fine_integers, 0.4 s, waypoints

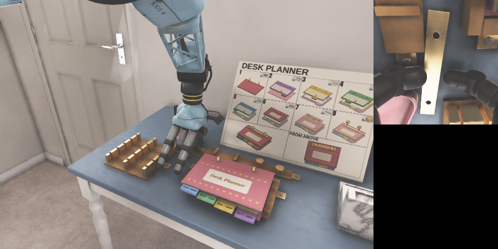R 809 -111 9, -4 -1 -100, -99 -12 4, 18, tips 0 -23 159, 30 125 157, 0 19 160, -30 125 157. Base. Camera 293 -522 450, 68 57 -46, 63 -77 -2
80946,-11096,901,23210,-20670,-398,1827,0,-2275,15872,3035,12494,15666,0,1882,16003,-3034,12456,15670,0,0,0

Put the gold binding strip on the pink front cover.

80953,-11102,1183,23196,-20659,-412,3158,0,-3099,15961,3034,12455,15692,0,2398,16005,-3034,12495,15640,18,-3,0
